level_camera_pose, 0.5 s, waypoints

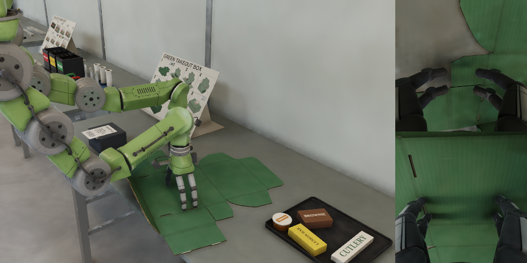R -43 707 1045, 1 100 1, -39 -1 92, 126, tips 19 -73 145, 18 72 146, -18 71 147, -18 -71 147. L -55 705 1276, 5 99 -15, 38 -16 -91, 46, tips 18 31 130, 18 -31 131, -18 -31 130, -18 31 131. Base. Camera 1522, 1 42 91, 100 -1 0
R489677511501600501461499592126t500500500i500500500m500500500r500500500 L486676569505599485538484409046t500500500i500500500m500500500r500500500 B500500500

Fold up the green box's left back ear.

R488682510500600500460500592114t499504502i500498501m500499501r500501500 L487681569506599485538484409046i500501500
